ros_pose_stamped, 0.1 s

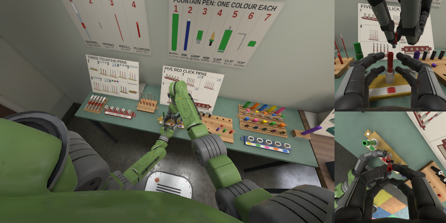R 512 50 116, 0 0 -100, 72 -70 0, 6, tips 18 -11 146, 18 10 146, -18 5 144, -18 -7 145. L 518 71 54, 99 -15 -2, -15 -99 0, 24, tips 19 20 146, 18 -20 146, -18 -20 147, -18 20 146. Base. Camera 99 16 838, 51 11 -86, 22 -98 0
right_pose: {position: {x: 0.5119, y: 0.0503, z: 0.1162}, orientation: {x: 0.921, y: 0.389, z: -0.003, w: 0.001}}
right_gripper: {position: 0.0056}
right_thumb: {thumb_x: 0.0179, thumb_y: -0.0112, thumb_z: 0.1462}
right_index: {index_x: 0.0184, index_y: 0.0104, index_z: 0.1458}
right_middle: {middle_x: -0.0184, middle_y: 0.0052, middle_z: 0.1444}
right_ring: {ring_x: -0.0184, ring_y: -0.0067, ring_z: 0.1447}
left_pose: {position: {x: 0.5175, y: 0.0714, z: 0.0541}, orientation: {x: 0.712, y: -0.052, z: 0.698, w: 0.052}}
left_gripper: {position: 0.0243}
left_thumb: {thumb_x: 0.0186, thumb_y: 0.0203, thumb_z: 0.1463}
left_index: {index_x: 0.0184, index_y: -0.0201, index_z: 0.1463}
left_middle: {middle_x: -0.0184, middle_y: -0.0199, middle_z: 0.1468}
left_ring: {ring_x: -0.0184, ring_y: 0.0201, ring_z: 0.1463}
base: {forward: 0.0000, left: 0.0000, turn_left: 0.000}

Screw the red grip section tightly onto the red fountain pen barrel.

right_pose: {position: {x: 0.5154, y: 0.0546, z: 0.1124}, orientation: {x: 0.867, y: 0.498, z: 0.001, w: 0.002}}
right_gripper: {position: 0.0000}
right_thumb: {thumb_x: 0.0180, thumb_y: -0.0029, thumb_z: 0.1429}
right_index: {index_x: 0.0184, index_y: -0.0011, index_z: 0.1409}
right_middle: {middle_x: -0.0184, middle_y: -0.0019, middle_z: 0.1405}
right_ring: {ring_x: -0.0184, ring_y: 0.0004, ring_z: 0.1412}
left_pose: {position: {x: 0.5175, y: 0.0712, z: 0.0541}, orientation: {x: 0.712, y: -0.052, z: 0.698, w: 0.052}}
left_gripper: {position: 0.0244}
left_thumb: {thumb_x: 0.0186, thumb_y: 0.0205, thumb_z: 0.1463}
left_index: {index_x: 0.0184, index_y: -0.0202, index_z: 0.1460}
left_middle: {middle_x: -0.0184, middle_y: -0.0202, middle_z: 0.1469}
left_ring: {ring_x: -0.0184, ring_y: 0.0196, ring_z: 0.1462}
base: {forward: 0.0000, left: 0.0001, turn_left: 0.000}
